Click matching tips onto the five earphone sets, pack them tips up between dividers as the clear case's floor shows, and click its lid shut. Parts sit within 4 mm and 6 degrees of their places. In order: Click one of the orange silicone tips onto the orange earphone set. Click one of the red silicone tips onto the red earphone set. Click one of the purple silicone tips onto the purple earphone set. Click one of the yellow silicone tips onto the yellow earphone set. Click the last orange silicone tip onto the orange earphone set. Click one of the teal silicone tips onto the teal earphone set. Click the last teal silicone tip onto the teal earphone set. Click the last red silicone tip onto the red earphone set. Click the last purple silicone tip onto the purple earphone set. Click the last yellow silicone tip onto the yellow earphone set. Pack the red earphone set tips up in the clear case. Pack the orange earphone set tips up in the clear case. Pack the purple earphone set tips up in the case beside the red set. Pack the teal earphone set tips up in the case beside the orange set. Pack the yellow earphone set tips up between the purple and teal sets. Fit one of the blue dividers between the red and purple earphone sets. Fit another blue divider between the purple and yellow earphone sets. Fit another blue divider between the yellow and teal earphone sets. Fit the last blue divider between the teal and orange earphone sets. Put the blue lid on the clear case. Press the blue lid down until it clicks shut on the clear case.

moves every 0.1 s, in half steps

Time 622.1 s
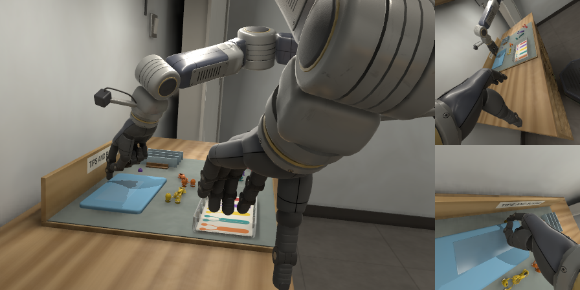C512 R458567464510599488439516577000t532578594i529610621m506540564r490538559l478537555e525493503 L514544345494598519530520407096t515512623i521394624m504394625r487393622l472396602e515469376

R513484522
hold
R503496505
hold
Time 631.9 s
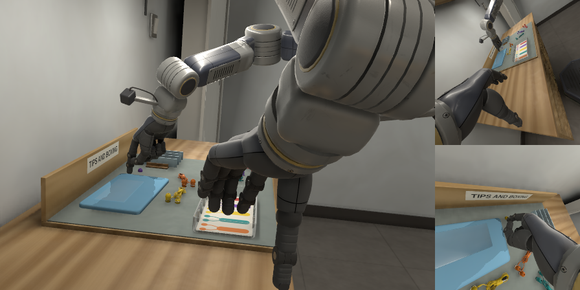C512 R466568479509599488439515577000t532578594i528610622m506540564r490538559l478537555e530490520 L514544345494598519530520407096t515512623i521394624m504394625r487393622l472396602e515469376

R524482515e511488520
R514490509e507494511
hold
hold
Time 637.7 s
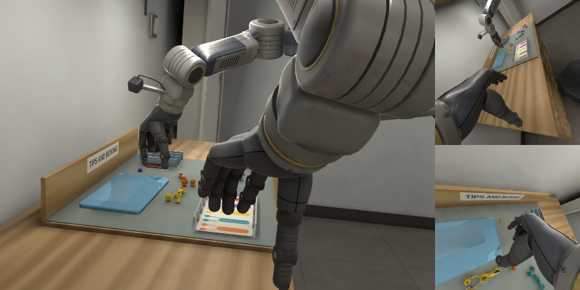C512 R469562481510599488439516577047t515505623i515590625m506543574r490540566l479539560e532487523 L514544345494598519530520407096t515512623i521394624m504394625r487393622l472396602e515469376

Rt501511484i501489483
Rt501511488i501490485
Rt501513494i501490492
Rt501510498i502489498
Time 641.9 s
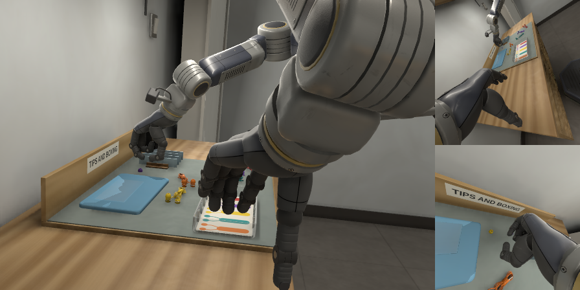C512 R462568499501600497414503551007t517531606i518563607m506543574r490540566l478539559e541488535 L514543345494598519530520407096t515512623i521394624m504394625r487393622l472396602e515469376

R481534560508472510500
R485530542506482507500
R490520529503488503500
R498512517502494502500
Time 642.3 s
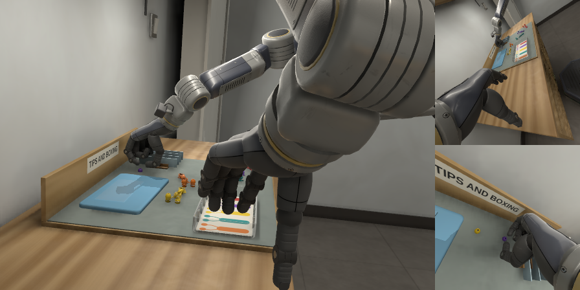C512 R458575509497600501407497536007t517531606i518563607m506543574r490540566l478539559e544492540 L514543345494598519530520407096t515512623i521394624m504394625r487393622l472396602e515469376

hold
hold
R502498500
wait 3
R500498498
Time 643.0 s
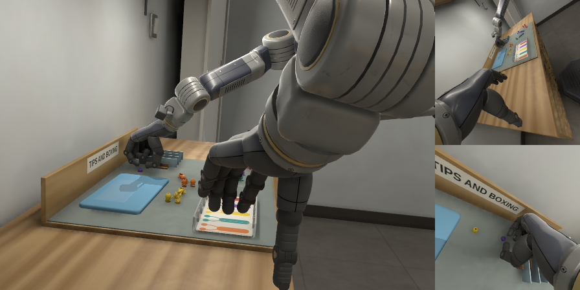C512 R458575510496600502407496536007t517531606i518563607m506543574r490540566l478539559e545493540 L514543345494598519530520407096t515512623i521394624m504394625r487393622l472396602e515469376

hold
hold
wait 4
R497502497
R494506493
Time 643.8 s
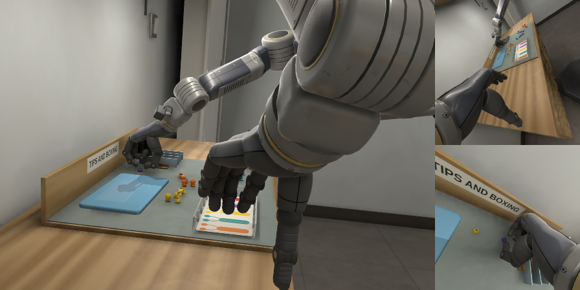C512 R457576509496600502407496536007t517531606i518563607m506543574r490540566l478539559e544493539 L514543345494598519530520407096t515512623i521394624m504394625r487393622l472396602e515469376

R497508495
R500508498
R502508500
R502506500
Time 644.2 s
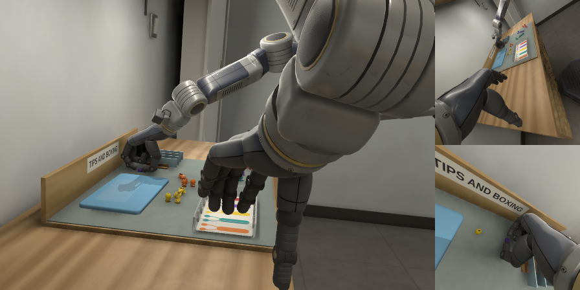C512 R456578508496600502407496536007t517531606i518563607m506543574r490540566l478539559e543495538 L514543345494598519530520407096t515512623i521394624m504394625r487393622l472396602e515469376

R502502502
hold
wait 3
R502500500
hold
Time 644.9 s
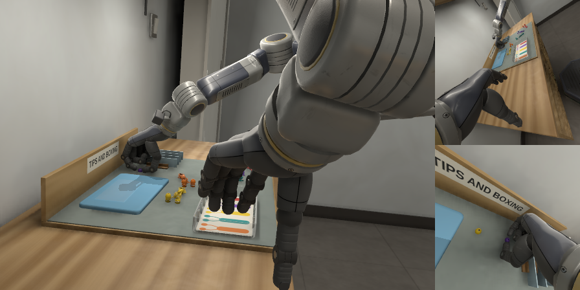C512 R456578509496600502407496536007t517531606i518563607m506543574r490540566l478539559e543495538 L514543345494598519530520407096t515512623i521394624m504394625r487393622l472396602e515469376

hold
Rt500501500i500499500
Rt500505500i500495500
hold
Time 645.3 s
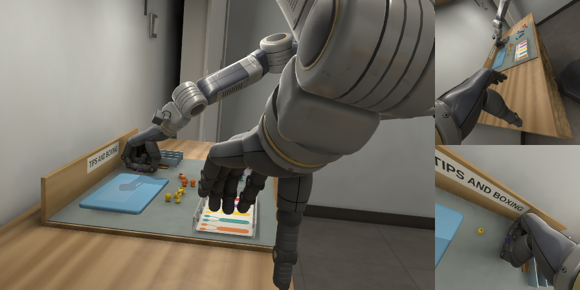C512 R456578509496600502407496536005t517532606i518562608m506543574r490540566l478539559e543495538 L514543345494598519530520407096t515512623i521394624m504394625r487393622l472396602e515469376

Ri500495500
Ri500495500
Rt500499500i500499500
Rt500498499i500499499m500500499r500500499l501500499
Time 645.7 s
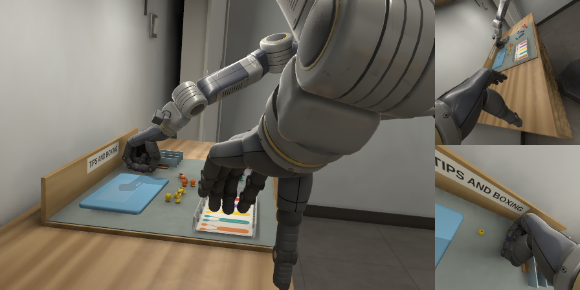C512 R456578509496600502407496536001t517535607i518557608m506543574r490540566l478539559e543495538 L514543345494598519530520407096t515512623i521394624m504394625r487393622l472396602e515469376

Rm500500498r500500498l501500498
Rt500501499i500498499r500500497
Rm500500498l500500498
hold
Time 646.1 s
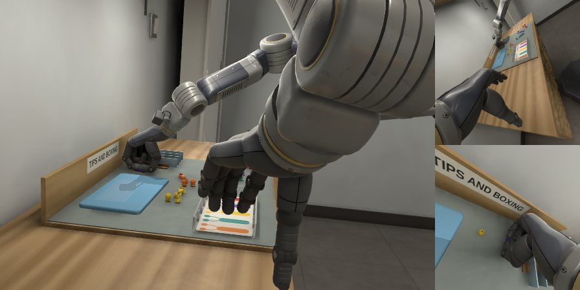C512 R456578509496600502407496536001t517534606i518557607m506543572r490540563l479539557e543495538 L514543345494598519530520407096t515512623i521394624m504394625r487393622l472396602e515469376

Rm500500498
Rr500501499
hold
hold
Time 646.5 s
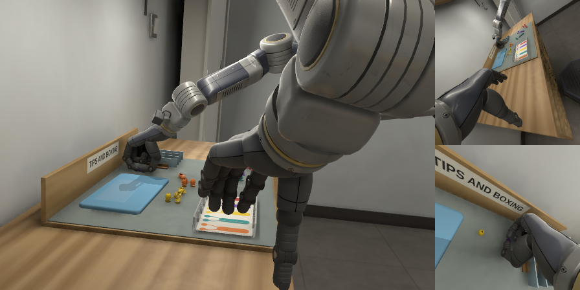C512 R456578508496600502407496536000t517535606i519557608m506543570r490541562l479539557e543495538 L514543345494598519530520407096t515512623i521394624m504394625r487393622l472396602e515469376

hold
R502498500
hold
hold
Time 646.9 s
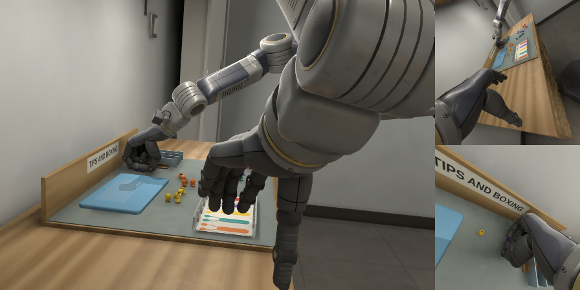C512 R456578508496600502407496536000t517535606i519557608m506543570r490541562l479539557e543495538 L514543345494598519530520407096t515512623i521394624m504394625r487393622l472396602e515469376

R502490502
R502484502e500486500
R502482500
R502486498
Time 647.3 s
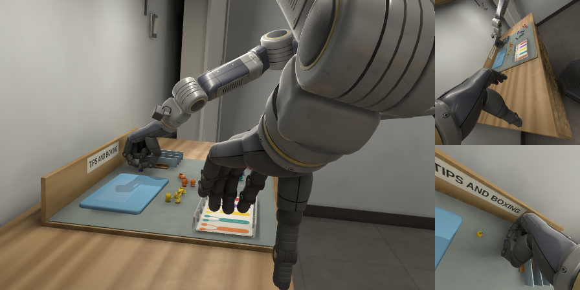C512 R456575508496600502407496536000t517535605i519556607m506543570r490541562l479539557e543493538 L514543345494598519530520407096t515512623i521394624m504394625r487393622l472396602e515469376

R502492500i500499500
Ri500499500
Rt500504501i500496501m500500504r500499504l500500503
hold
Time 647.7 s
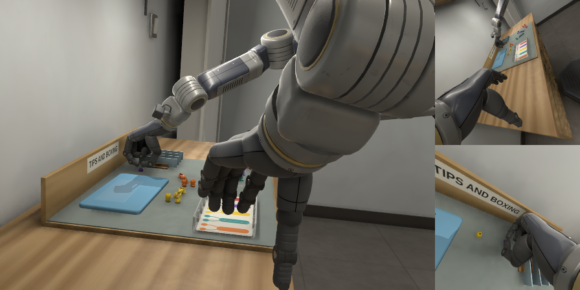C512 R456575509496600502407496536000t517537606i519554608m506543572r490540564l479539558e543492539 L514543345494598519530520407096t515512623i521394624m504394625r487393622l472396602e515469376

Rt500504501i500496500
R505496503t500494500i499509499
R509492512t500492501i499511499
R513488520
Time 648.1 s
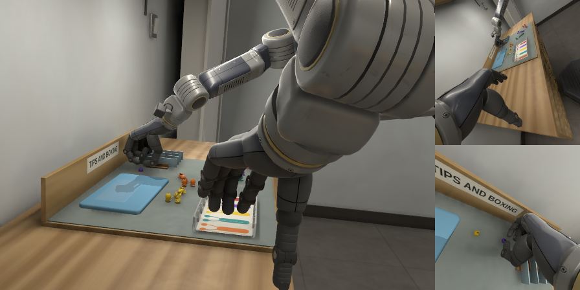C512 R457574510496600502407496536004t517533607i518561607m506543574r490540566l478539560e544492540 L514544345494598519530520407096t515512623i521394624m504394625r487393622l472396602e515469376

R515490521t500497500
R514496517
R508498508
hold
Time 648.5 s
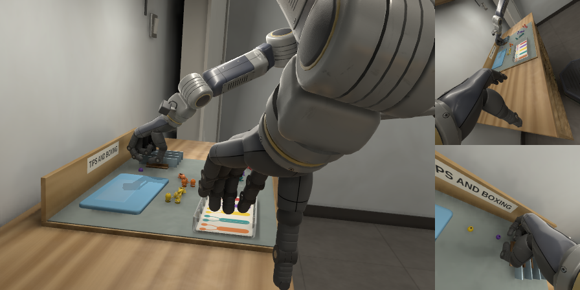C512 R459573513496600502407496536007t517531606i518563607m506543574r490540566l478539560e547491542 L514543345494598519530520407096t515512623i521394624m504394625r487393622l472396602e515469376

hold
R499504494500492500500
R493508489500482502500
R493508487500482502500
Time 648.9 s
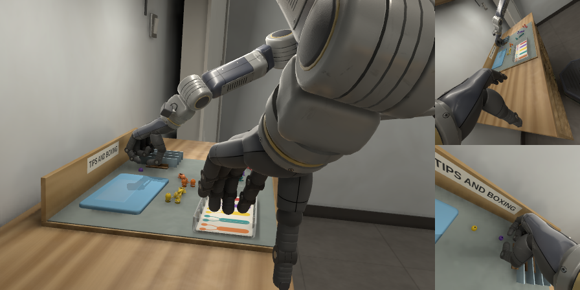C512 R458574512496600501404495528007t517531606i518563607m506543574r490540566l478539560e547492542 L514543345494598519530520407096t515512623i521394624m504394625r487393622l472396602e515469376

R495508489500486500500
R498504492500492500500
hold
hold
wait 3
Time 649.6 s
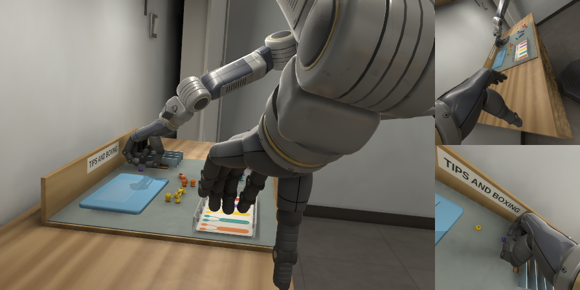C512 R457575510496600501403496523007t517531606i518563607m506543574r490540566l478539560e547493542 L514543345494598519530520407096t515512623i521394624m504394625r487393622l472396602e515469376

R500502498e495500495
R497506497e490502492
R497508497e492506492
R500510498e495510495
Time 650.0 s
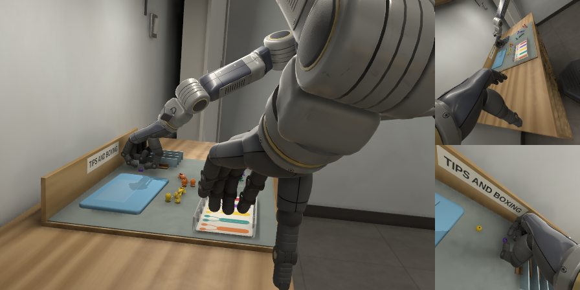C512 R457576510496600501403496523007t517531606i518563607m506543574r490540566l478539560e546493541 L514543345494598519530520407096t515512623i521394624m504394625r487393622l472396602e515469376

R502508500e497506497
R502506500
hold
hold
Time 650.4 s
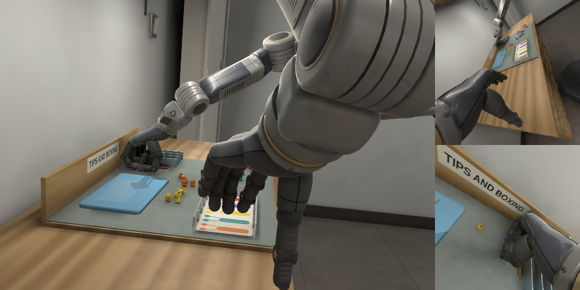C512 R456578510496600501403496523007t517531606i518563607m506543574r490540566l478539560e545494541 L514543345494598519530520407096t515512623i521394624m504394625r487393622l472396602e515469376

hold
hold
R502500500
hold
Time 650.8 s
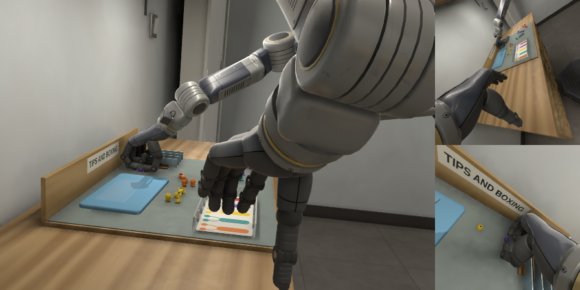C512 R456578510496600501403496523007t517531606i518563607m506543574r490540566l478539560e545494541 L514543345494598519530520407096t515512623i521394624m504394625r487393622l472396602e515469376

hold
hold
Rt500505500i500496500
hold
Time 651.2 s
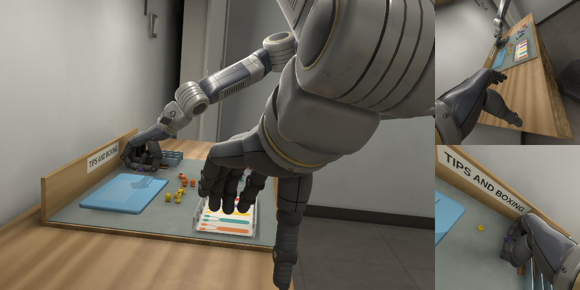C512 R456578510496600501403496523006t517532606i518563607m506543574r490540566l478539560e545494541 L514543345494598519530520407096t515512623i521394624m504394625r487393622l472396602e515469376

Ri500496500
Ri500495500
hold
Rt500496500i500498500
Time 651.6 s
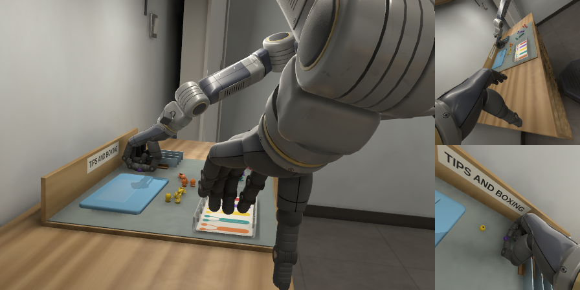C512 R456578510496600501403496523000t517536606i518558608m506543574r490540566l478539560e545494541 L514543345494598519530520407096t515512623i521394624m504394625r487393622l472396602e515469376

Rt500498499i500500499m500500499r500500499l500500499
Rm500500498r500501498l501500498
Rt500501500i500499500r500500497
Rt501501500i500499500m500500498r500500498l500500498
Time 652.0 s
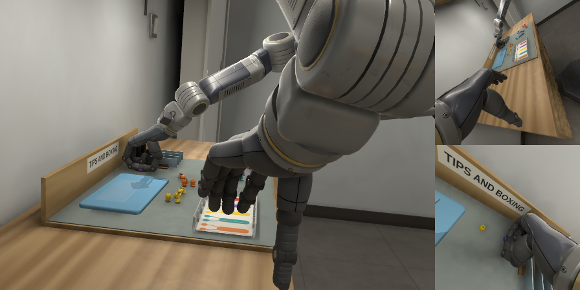C512 R456578510496600501403496523001t517534605i519557607m507543572r490540564l479539558e545494541 L514543345494598519530520407096t515512623i521394624m504394625r487393622l472396602e515469376

Rt500503501i500497501m500500502r500500502l500500502
Rt500504501i500496501
Rt500501500i500499500
Rm500501499r500500499l500500499
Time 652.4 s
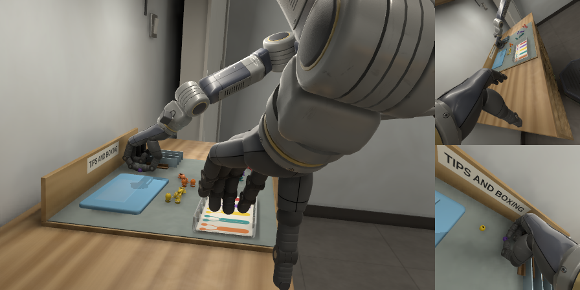C512 R456578510496600501403495523000t517535607i518556609m507543574r490540566l479539560e545494541 L514543345494598519530520407096t515512623i521394624m504394625r487393622l472396602e515469376

Ri500500498m500500498r500500497l500500498
Rt500502499i500498499m500500497
Rl500500498
R502496502r500500499
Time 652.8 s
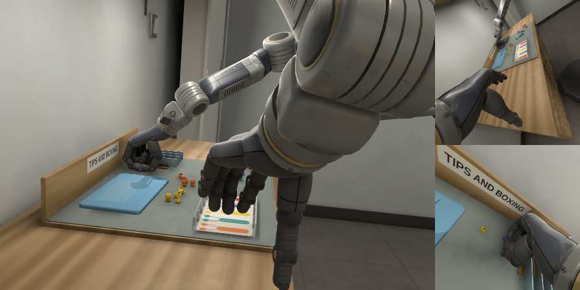C512 R456578510496600501403496523000t517535606i519556608m507543571r490540563l479539558e545494541 L514543345494598519530520407096t515512623i521394624m504394625r487393622l472396602e515469376

R502488502
R502482500
R502482500
R502486500
